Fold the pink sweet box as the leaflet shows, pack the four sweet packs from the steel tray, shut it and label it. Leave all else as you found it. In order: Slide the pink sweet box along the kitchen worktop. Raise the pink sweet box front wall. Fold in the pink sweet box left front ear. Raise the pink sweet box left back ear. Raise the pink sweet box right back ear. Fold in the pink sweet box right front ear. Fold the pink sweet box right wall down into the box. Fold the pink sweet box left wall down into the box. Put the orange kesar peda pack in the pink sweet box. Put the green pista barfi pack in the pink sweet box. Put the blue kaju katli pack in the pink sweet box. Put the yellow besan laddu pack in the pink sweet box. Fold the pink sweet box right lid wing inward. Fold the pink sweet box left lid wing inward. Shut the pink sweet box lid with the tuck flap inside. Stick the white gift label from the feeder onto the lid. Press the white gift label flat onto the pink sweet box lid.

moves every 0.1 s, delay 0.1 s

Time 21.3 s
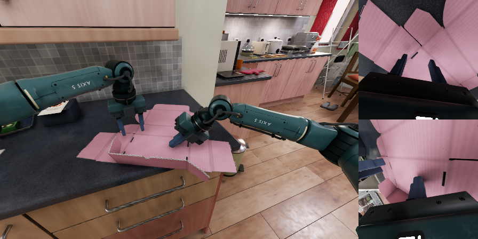C533 R493588339434575507575566505000e598556307 L454580353500600500593500536056e413530291

L476502521500519500500
L478503521500518500500
L481503520501518499500
L489504517501518497500
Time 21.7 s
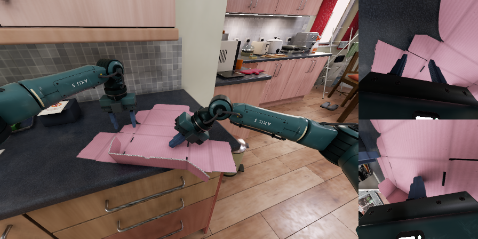C533 R493588339434575507575566505000e598556307 L445581361501600500600499510056e416532292

L496506514500516495500
L501506510500512496500
L501504507500508498500
L501502504500504499500
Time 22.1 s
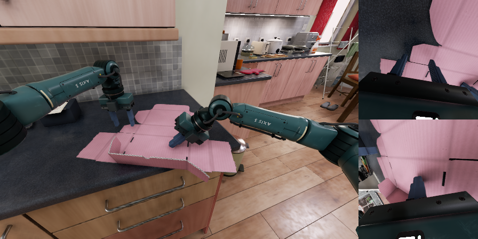C533 R493588339434575507575566505000e598556307 L444582365506600499599494491056e420534294

hold
hold
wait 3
L499501502
hold
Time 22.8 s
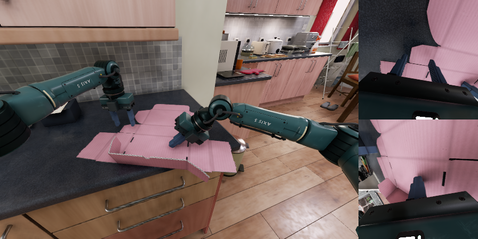C533 R493588339434575507575566505000e598556307 L444582366506600499599493490056e420534294

hold
L500502501
hold
L500502502
L500506503
L501511503500501500500
